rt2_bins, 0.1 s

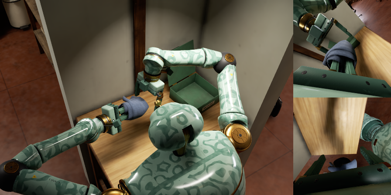R 441 -95 291, -4 18 -98, -98 -20 1, 110. L 426 -7 298, 20 -95 -23, -44 12 -89, 16. Base. Camera -269 352 1221, 57 -36 -74, -52 -85 1

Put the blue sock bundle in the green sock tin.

0 126 141 126 128 128 128 1 128 128 128 128 128 128 219 128 128 128
